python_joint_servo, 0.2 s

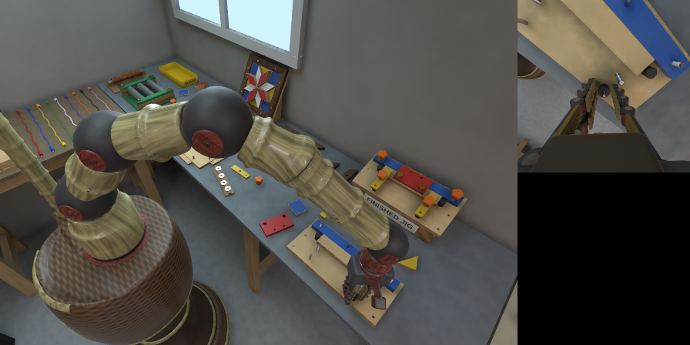R joints 58 38 24 71 0 46 -99, 392 -588 41, 0 -1 -100, 65 -76 1, 26. Torso joints 245. Base. Camera 3 -594 820, 51 48 -71, 68 -74 -1
arm.servo_j([1.020, 0.655, 0.419, 1.247, 0.001, 0.808, -1.723])
arm.gripper.move(0.026)
torso.move(0.245)
base.move(0.000, 0.000, 0.000)

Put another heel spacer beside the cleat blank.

arm.servo_j([1.020, 0.635, 0.411, 1.253, 0.001, 0.832, -1.722])
arm.gripper.move(0.030)
